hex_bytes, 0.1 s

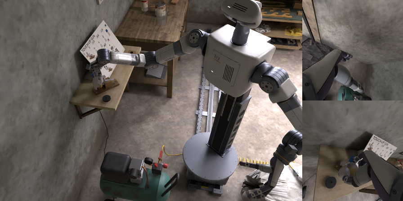R -378 1009 1147, 0 100 0, -70 0 71, 32, tips 25 14 125, 15 79 125, 6 45 63, -10 43 56, -22 41 51. L 328 863 373, -88 47 10, -15 -46 87, 96, tips 15 12 123, 21 -106 124, 4 -106 125, -13 -107 122, -28 -104 102. Base. Camera 1215, -3 74 67, 100 3 0

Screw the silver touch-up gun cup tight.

8018058047F880956F9627C67EF80080080080080080083380080D81A800800826800800800800800800000800800800800800800800800800800800800800800800800800800
